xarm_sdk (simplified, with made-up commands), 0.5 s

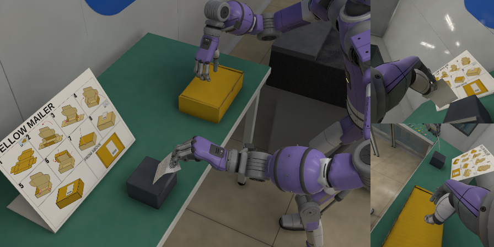R 479 -134 945, -15 -6 -99, 55 82 -13, 40, tips 15 19 125, 21 75 125, 4 74 125, -12 75 122. L 595 313 995, 81 -17 -56, -55 11 -83, 0, tips 15 -40 124, 22 -50 125, 4 -51 125, -12 -47 121. Base. Camera 572 1052 1821, 0 -72 -69, -100 0 -1
right.set_servo_cartesian([479.4, -134.3, 944.7, -172.4, -5.1, 145.4])
right.set_gripper_position(354)
right.move_thumb(15.3, 19.4, 124.5)
right.move_index(20.7, 74.5, 125.1)
right.move_middle(4.3, 74.2, 124.9)
right.move_ring(-12.1, 75.1, 122.0)
left.set_servo_cartesian([594.8, 312.6, 994.9, -124.0, -0.1, -101.5])
left.set_gripper_position(0)
left.move_thumb(15.4, -40.0, 123.6)
left.move_index(21.7, -50.3, 125.2)
left.move_middle(3.6, -50.7, 125.4)
left.move_ring(-11.6, -47.1, 120.9)
base.move(0.0, 0.0, 0.0)

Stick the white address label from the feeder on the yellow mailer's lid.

right.set_servo_cartesian([479.6, -134.3, 944.6, -172.4, -5.1, 145.4])
right.set_gripper_position(352)
right.move_thumb(15.5, 19.3, 124.3)
right.move_index(20.6, 74.3, 125.1)
right.move_middle(4.4, 74.4, 125.0)
right.move_ring(-12.1, 75.3, 122.0)
left.set_servo_cartesian([554.1, 239.7, 993.7, -124.2, -0.1, -94.5])
left.move_thumb(18.0, -61.2, 114.6)
left.move_index(19.6, -35.7, 118.4)
left.move_middle(4.4, -43.7, 122.4)
left.move_ring(-11.6, -46.1, 119.9)
base.move(0.2, 0.1, 0.0)
